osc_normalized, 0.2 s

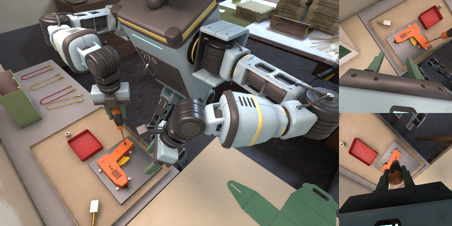R 396 101 221, 0 1 -100, -80 60 0, 32. L 427 304 203, 36 -35 -87, -71 -71 -1, 60. Base. Camera 606 555 712, -50 -49 -71, -70 71 1

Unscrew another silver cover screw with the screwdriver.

[-0.001, 0.002, -0.003, 0.002, -0.004, 0.701, 0.98, 0.000, 0.000, 0.000, 0.000, 0.000, 0.000, -0.10, 0.000, 0.000, 0.000]
